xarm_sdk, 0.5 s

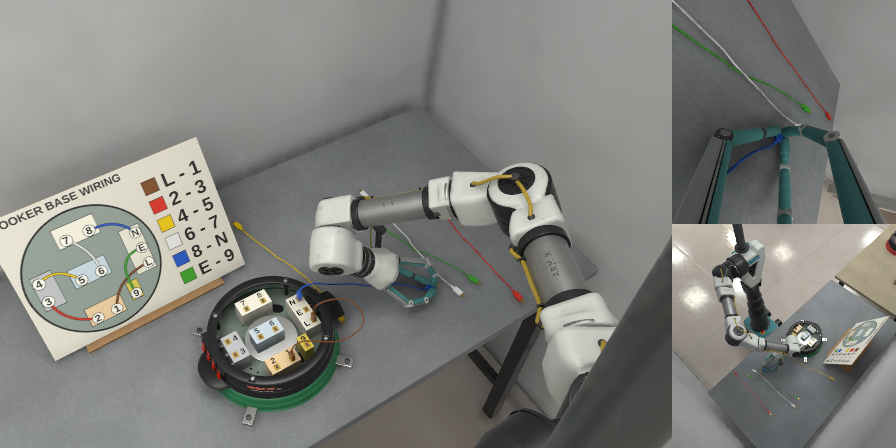R 496 -368 16, -21 -74 -64, -92 -7 39, 5, tips 0 -12 199, 3 0 198, -9 7 199. Base. Camera -43 218 1127, 54 -34 -77, -52 -85 1
arm.set_servo_cartesian([496.1, -367.9, 16.2, 149.0, -41.5, -63.7])
arm.set_gripper_position(24)
arm.move_thumb(0.0, -11.5, 198.9)
arm.move_index(3.2, -0.2, 198.5)
arm.move_middle(-9.5, 7.0, 199.4)
base.move(0.0, 0.0, 0.0)

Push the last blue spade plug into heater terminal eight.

arm.set_servo_cartesian([495.7, -368.4, 12.6, 149.0, -41.5, -63.7])
arm.set_gripper_position(40)
arm.move_thumb(0.0, -12.7, 199.0)
arm.move_index(4.6, 0.3, 198.1)
arm.move_middle(-10.6, 7.4, 199.4)
base.move(0.0, 0.1, 0.0)
